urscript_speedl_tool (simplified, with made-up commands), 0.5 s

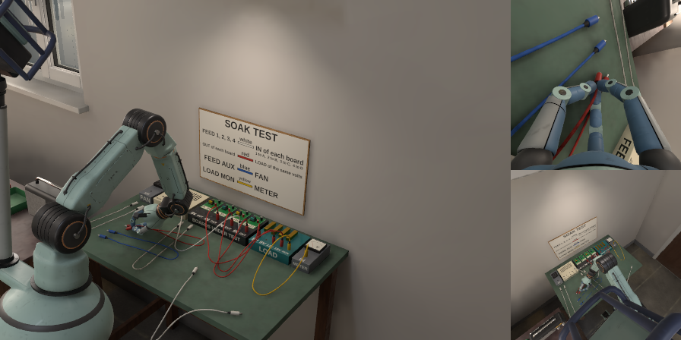R -410 1103 1700, -72 63 31, 5 -40 92, 2, tips 0 -8 146, 9 5 147, -7 4 147. Base. Camera 1131, 1 45 89, 100 -3 0

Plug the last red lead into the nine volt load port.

speedl(in_tool([0.065, 0.039, -0.117, 0.26, -0.36, 0.80]), a=5)
rq_move(255)
set_thumb([0.000, 0.000, 0.000])
set_index([-0.012, -0.002, -0.008])
set_middle([0.000, 0.000, 0.000])
set_base([0.000, 0.000, 0.000])
